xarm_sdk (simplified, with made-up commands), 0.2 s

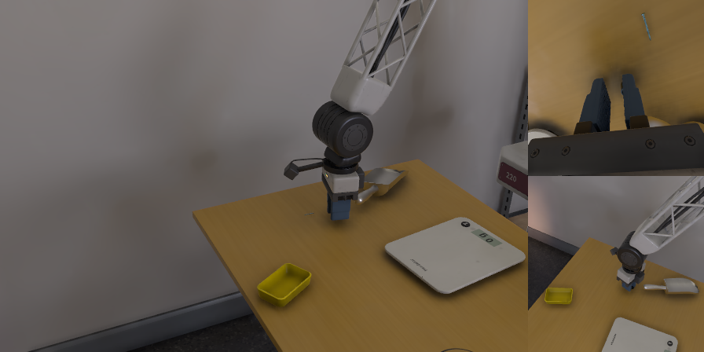R 716 -9 26, 0 0 -100, -29 -96 0, 18. Camera 1320 922 704, -37 -80 -47, -90 43 -1
arm.set_servo_cartesian([715.9, -9.4, 26.3, -180.0, 0.1, -16.6])
arm.set_gripper_position(162)

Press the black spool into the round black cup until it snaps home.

arm.set_servo_cartesian([715.8, -9.2, 21.4, -179.9, 0.2, -16.6])
